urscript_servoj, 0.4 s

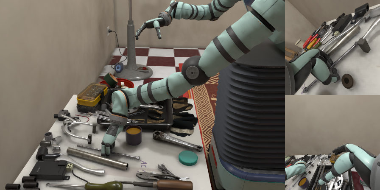R joints 29 61 -12 131 56 -46 97, 543 -152 679, 12 82 -55, 99 -15 -2, 81, tips 13 -10 103, 18 89 104, 3 90 105. L joints 68 7 -10 28 -3 -82 135, 662 228 351, 7 -2 -100, -23 -97 0, 8, tips 14 -24 90, 15 -53 91, 5 -36 62. Torso joints 24. Camera 483 937 969, 7 -88 -46, -100 -8 0
servoj([0.5054, 1.0673, -0.2176, 2.2897, 0.9733, -0.7978, 1.6878]) # right
rq_move(0) # right
set_thumb([0.013, -0.010, 0.103]) # right
set_index([0.018, 0.089, 0.104]) # right
set_middle([0.003, 0.090, 0.105]) # right
servoj([1.1893, 0.1199, -0.1749, 0.4946, -0.0440, -1.4284, 2.3510]) # left
rq_move(231) # left
set_thumb([0.014, -0.024, 0.090]) # left
set_index([0.015, -0.053, 0.091]) # left
set_middle([0.005, -0.036, 0.062]) # left
set_torso([0.024])

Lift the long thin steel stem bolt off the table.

servoj([0.5089, 1.0678, -0.2182, 2.2889, 0.9753, -0.7997, 1.6891]) # right
servoj([1.1936, 0.1210, -0.1764, 0.4817, -0.0445, -1.4191, 2.3512]) # left
rq_move(247) # left
set_thumb([0.015, -0.029, 0.090]) # left
set_index([0.015, -0.050, 0.091]) # left
set_middle([0.005, -0.037, 0.063]) # left
